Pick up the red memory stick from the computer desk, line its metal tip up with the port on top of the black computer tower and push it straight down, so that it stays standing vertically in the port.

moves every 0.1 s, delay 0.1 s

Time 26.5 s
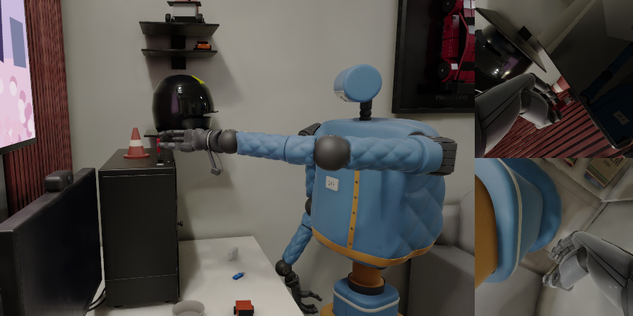C509 R587723628594534505466594499035t517521624i526572625m506572624r485573621e586617640 L443536536402499479521499402012t517467624i525437625m506439625r487445621e561534482

hold
L502498500
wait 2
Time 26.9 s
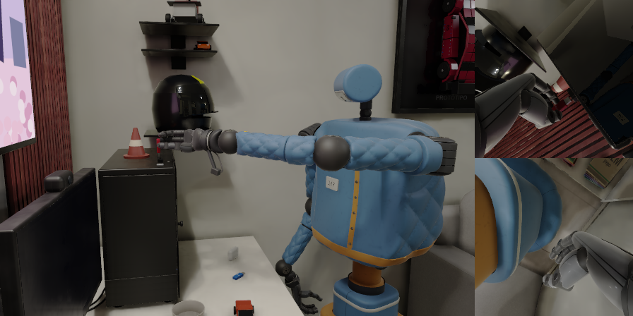C509 R587723628594534505466594499035t517521624i526572625m506572624r485573621e586617640 L443536536402499479521499402012t517467624i525437625m506439625r487445621e561534482

L502498500
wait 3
L504499501498501500500
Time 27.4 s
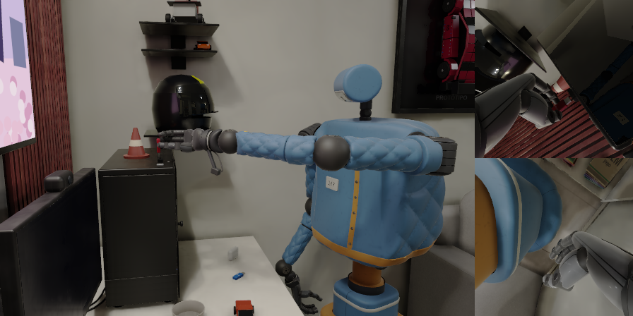C509 R587723628594534505466594499035t517521624i526572625m506572624r485573621e586617640 L443536536402499479521499402012t517467624i525437625m506439625r487445621e561534482

L505500502497501500500
L504501501
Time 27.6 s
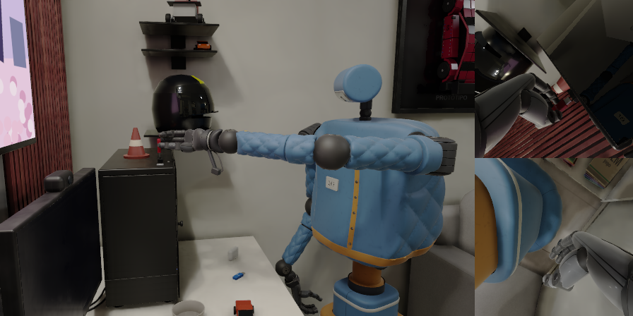C509 R587723628594534505466594499035t517521624i526572625m506572624r485573621e586617640 L444536537402498480520497402012t517467624i525437625m506439625r487445621e561533481

L503502500
L502502499
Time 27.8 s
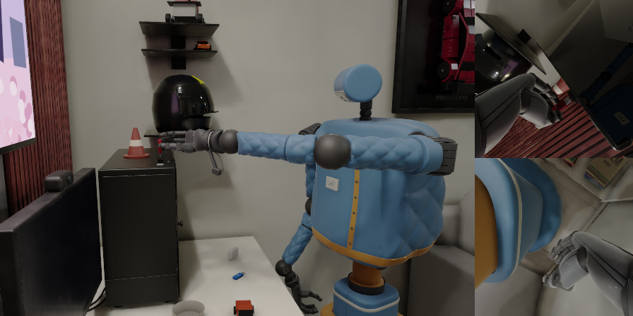C509 R587723628594534505466594499035t517521624i526572625m506572624r485573621e586617640 L444537537402498480520496402012t517467624i525437625m506439625r487445621e561534481

L501502499t502481493m500509496
L501502499
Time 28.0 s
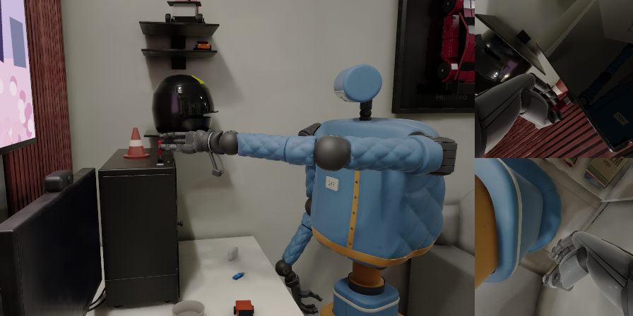C509 R587723628594534505466594499035t517521624i526572625m506572624r485573621e586617640 L444538537402498480520496402012t517467624i525437625m506439625r487445621e561534481

L502502500
L502502499
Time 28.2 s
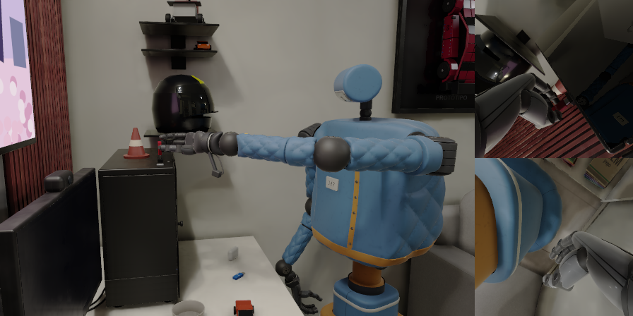C509 R587723628594534505466594499035t517521624i526572625m506572624r485573621e586617640 L444538537402498480520496402012t517467623i525438625m506439625r487445621e561535481

L501502499
hold
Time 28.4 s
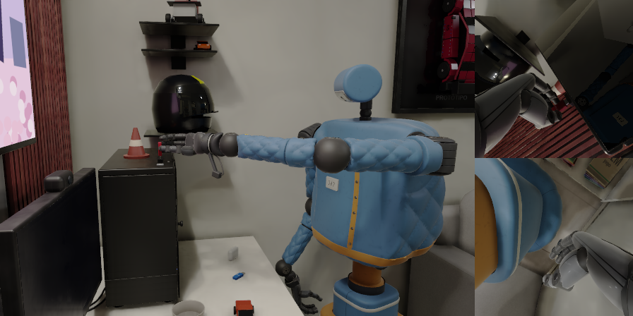C509 R587723628594534505466594499035t517521624i526572625m506572624r485573621e586617640 L444539537402498480520496402012t517467623i525438625m506439625r487445621e561536481

hold
hold
L502501499
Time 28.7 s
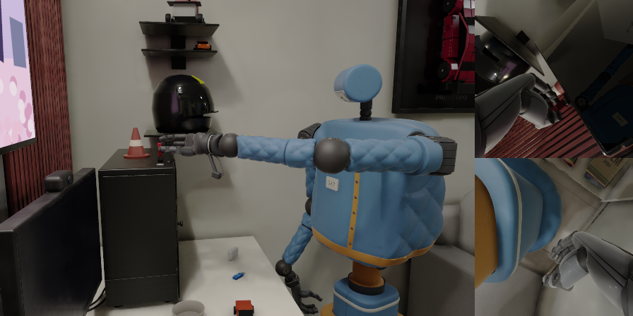C509 R587723628594534505466594499035t517521624i526572625m506572624r485573621e586617640 L444539537402498480520496402012t517467623i525438625m506439625r487445621e561536481

L502503499
L501503499
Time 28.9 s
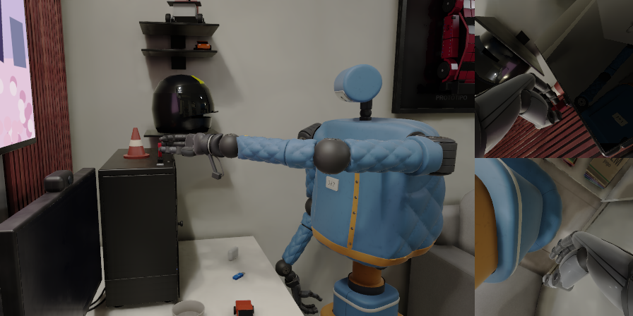C509 R587723628594534505466594499035t517521624i526572625m506572624r485573621e586617640 L444540537402498480520496402012t517467623i525438625m506439625r487445621e561537481

L501503499499500500500
L501503499
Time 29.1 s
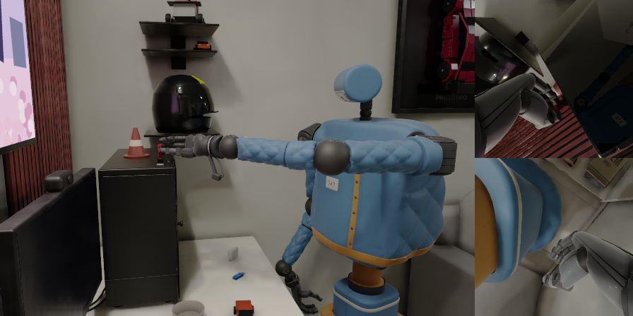C509 R587723628594534505466594499035t517521624i526572625m506572624r485573621e586617640 L444541537402498480520496402012t516467623i525438625m506438625r487445621e561537481

hold
L501502499
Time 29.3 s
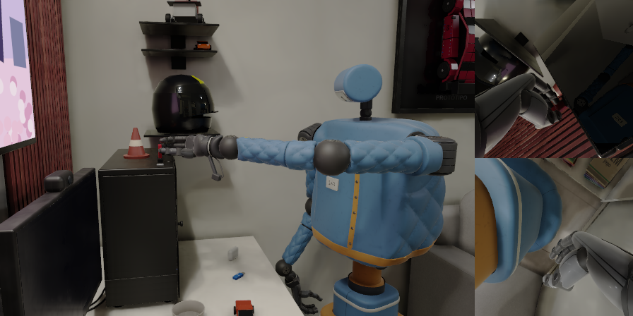C509 R587723628594534505466594499035t517521624i526572625m506572624r485573621e586617640 L444541537402498480520496402012t516467623i525438625m506438625r487445621e561537481

hold
L502501499
L502500499
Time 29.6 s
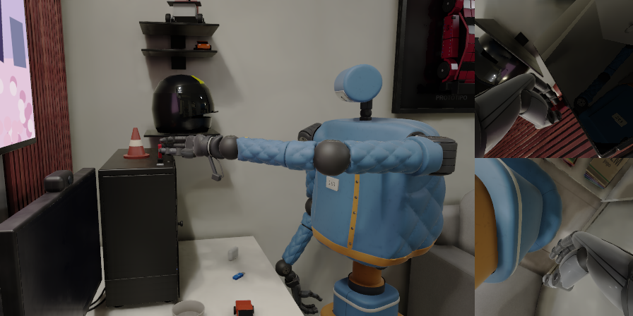C509 R587723628594534505466594499035t517521624i526572625m506572624r485573621e586617640 L444541537402498480520496402012t516467623i525438625m506438625r487445621e561537481

L502500499
hold
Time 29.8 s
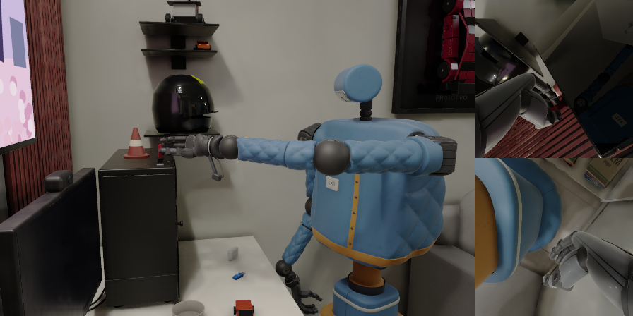C509 R587723628594534505466594499035t517521624i526572625m506572624r485573621e586617640 L444541537402498480520496402012t516467623i525438625m506438625r487445621e561537481

Lt505481494
hold
Lt503486496i499508497m500507497
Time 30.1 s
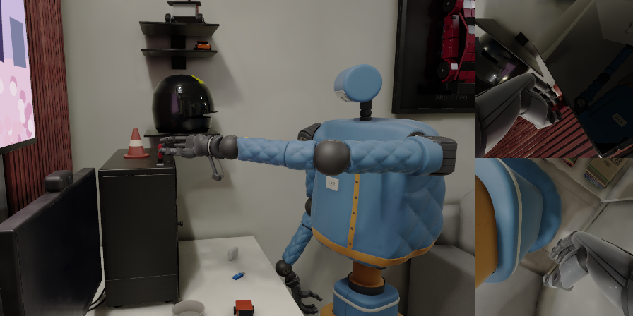C509 R587723628594534505466594499035t517521624i526572625m506572624r485573621e586617640 L444541537402498480520496402012t517467624i525438625m506438625r487445621e561537481

L502499499t501495499i500503499m500502499
L502498499t499500500i500499500m500499500r500499500
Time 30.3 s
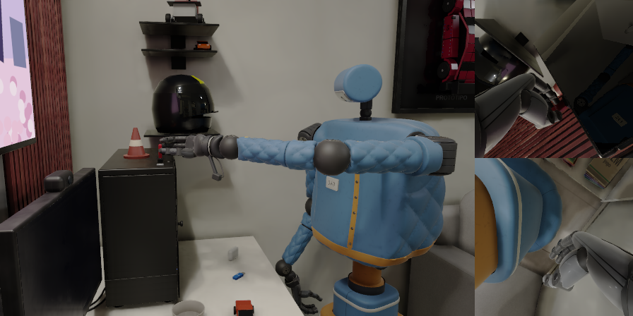C509 R587723628594534505466594499035t517521624i526572625m506572624r485573621e586617640 L444541537402498480520495402013t517468624i525437625m506438625r487445621e561537481

Lt500501500i500499500m500499500r500498500
Lt500502500i500498500m500498500r500497500
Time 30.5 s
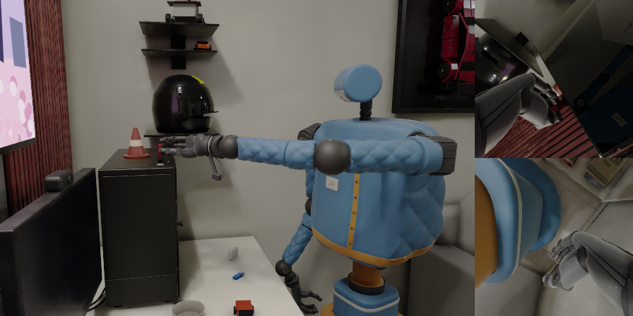C509 R587723628594534505466594499035t517521624i526572625m506572624r485573621e586617640 L444541537402498480520495402016t516469624i525436625m506437625r487444621e561537481

L502497500t500502500i500498500m500498500r500497500
L502496500t500506500i501495500m500494500r499493500
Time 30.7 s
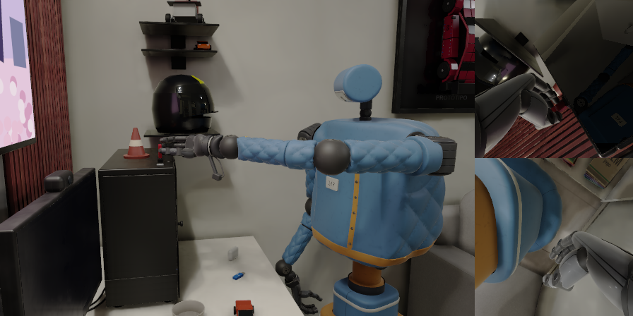C509 R587723628594534505466594499035t517521624i526572625m506572624r485573621e586617640 L444541537402498480520495402018t516470624i525435625m506436625r486442621e561537481

Lt500510500i501490500m500490500r499485500
L502497500t501512500i501489500m500488500r499487500
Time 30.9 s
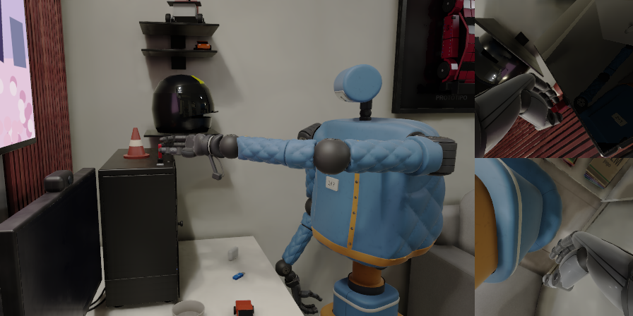C509 R587723628594534505466594499035t517521624i526572625m506572624r485573621e586617640 L444540537402498480520495402024t516473624i525432625m506433625r486438621e561537481

L505497500r499489500
L508497501r499493500
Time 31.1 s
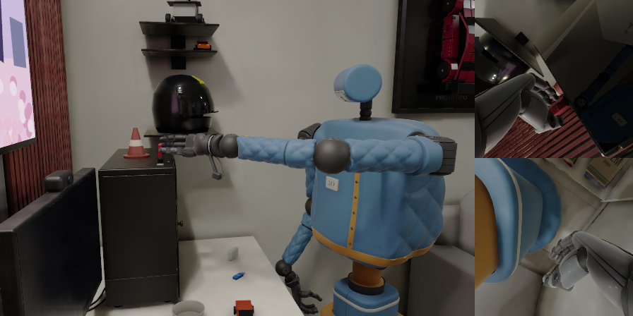C509 R587723628594534505466594499035t517521624i526572625m506572624r485573621e586617640 L445540537402498480520495402041t517481624i526424625m506424625r485427621e561536481

L514497502
L519497503
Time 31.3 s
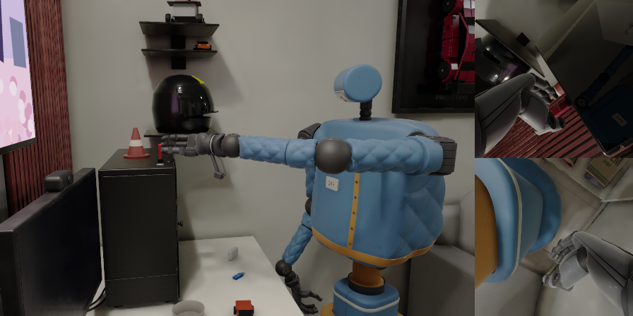C509 R587723628594534505466594499035t517521624i526572625m506572624r485573621e586617640 L446540537402498480520495402043t517483624i526423625m506423625r485424621e561536480

L525496504
L530494505
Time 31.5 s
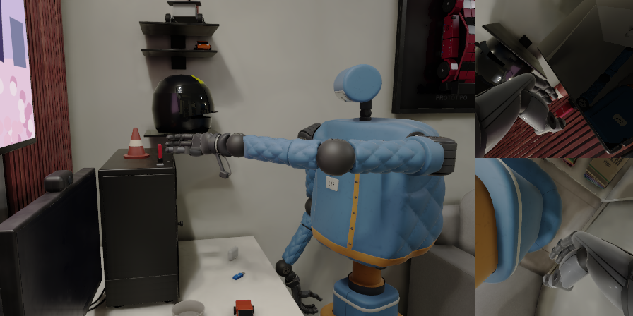C509 R587723628594534505466594499035t517521624i526572625m506572624r485573621e586617640 L451539538402498480520495402044t517483624i526423625m506422625r485423621e562536477

L532493506
L531492506
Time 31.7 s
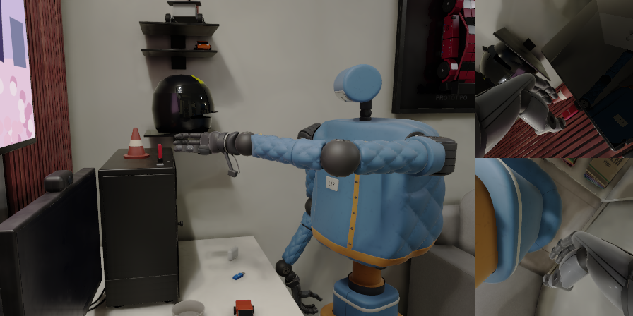C509 R587723628594534505466594499035t517521624i526572625m506572624r485573621e586617640 L459538540402498480520496402044t517483624i526423625m506422625r485423621e565536471

L524493504
L515494502
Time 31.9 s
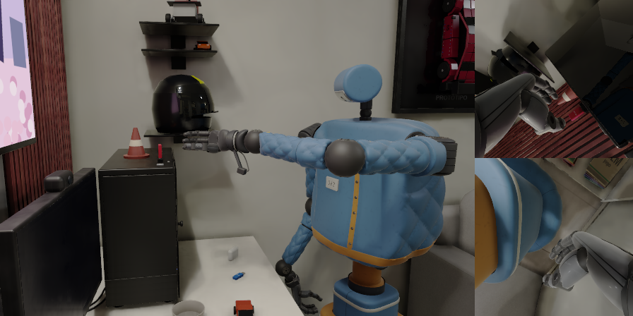C509 R587723628594534505466594499035t517521624i526572625m506572624r485573621e586617640 L465537541402498480520495402044t517483624i526423625m506422625r485423621e566535468

L508497501
hold
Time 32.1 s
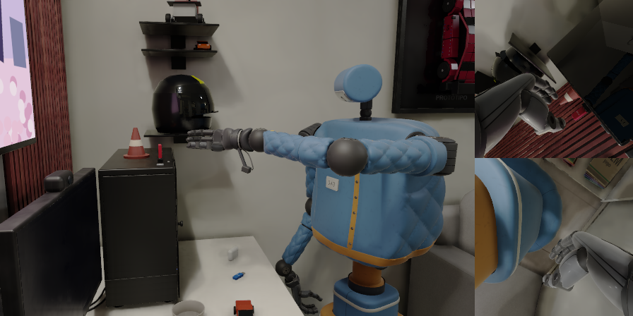C509 R587723628594534505466594499035t517521624i526572625m506572624r485573621e586617640 L466536541402498480520495402044t517483624i526423625m506422625r485423621e566535468

hold
hold
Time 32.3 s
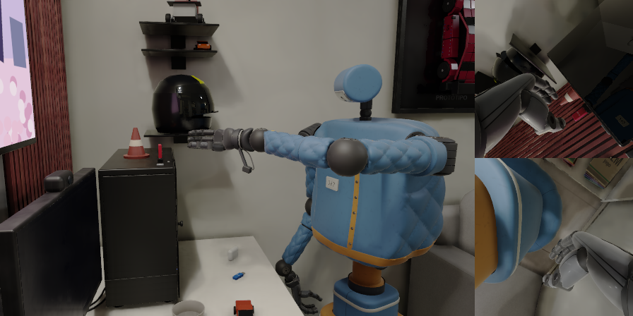C509 R587723628594534505466594499035t517521624i526572625m506572624r485573621e586617640 L466536541402498480520495402044t517483624i526423625m506422625r485423621e567535468

hold
hold
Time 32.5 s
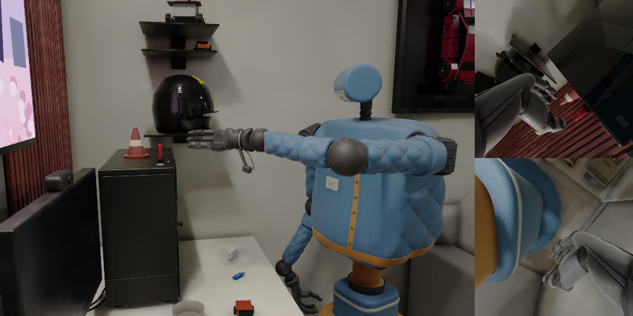C509 R587723628594534505466594499035t517521624i526572625m506572624r485573621e586617640 L466536541402498480520495402044t517483624i526423625m506422625r485423621e567535468

hold
hold
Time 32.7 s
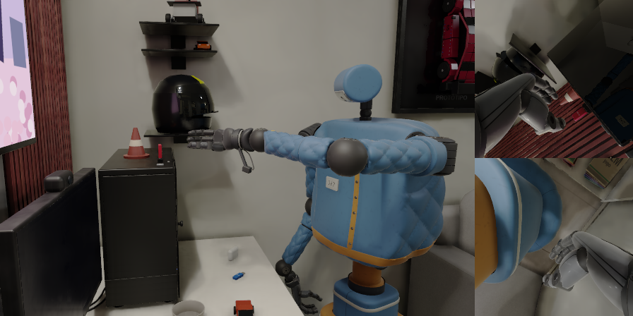C509 R587723628594534505466594499035t517521624i526572625m506572624r485573621e586617640 L466536541402498480520495402044t517483624i526423625m506422625r485423621e567535468

hold
hold
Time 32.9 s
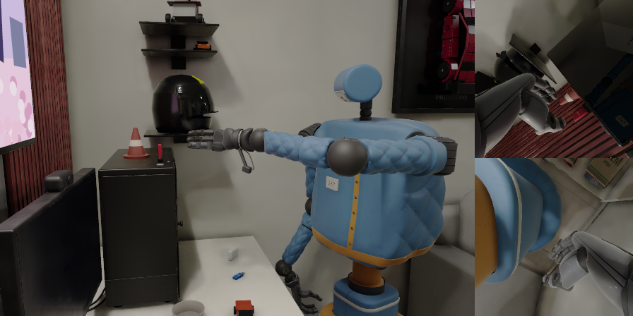C509 R587723628594534505466594499035t517521624i526572625m506572624r485573621e586617640 L466536541402498480520495402044t517483624i526423625m506422625r485423621e567535468

done
